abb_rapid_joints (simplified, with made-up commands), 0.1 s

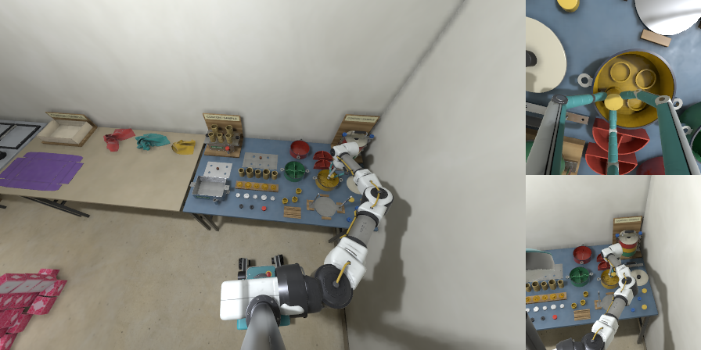R joints 85 50 -105 58 97 -71 -59, 649 -533 45, 1 1 -100, 40 91 1, 29, tips 0 -20 198, 18 10 198, -19 10 199. Torso joints 393. Base. Head -4 59. Camera 61 -16 1103, 51 -3 -86, -7 -100 -1
MoveAbsJ [85.5,50.0,-104.9,58.1,97.4,-71.3,-58.8], v10, fine, tool0;
g_MoveTo 28.8;
Set_thumb [0.0,-19.8,197.6];
Set_index [18.0,10.1,198.4];
Set_middle [-19.4,10.1,198.5];
Set_torso [392.9];
Set_base [0.0,0.0,0.0];
Set_head [-4.0,59.0];

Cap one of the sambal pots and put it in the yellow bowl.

MoveAbsJ [85.1,49.9,-104.8,57.9,97.4,-71.0,-58.9], v30, fine, tool0;
g_MoveTo 30.6;
Set_thumb [0.0,11.4,186.4];
Set_index [-22.9,-13.3,177.5];
Set_middle [23.6,-12.9,177.5];
Set_base [0.1,0.0,0.0];
